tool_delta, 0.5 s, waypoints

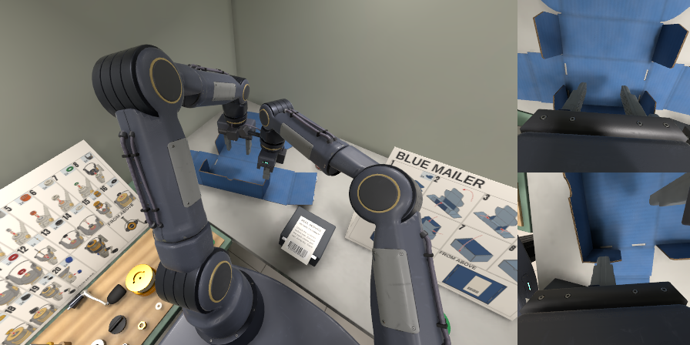R 25 576 439, -9 99 -10, 28 12 95, 0. L -69 560 542, -1 100 -1, 96 0 -28, 60. Base. Head 33 52. Camera 665, 0 79 61, 100 0 0

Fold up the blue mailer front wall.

R500500502500500500501 L576411499500482500486 B500500500
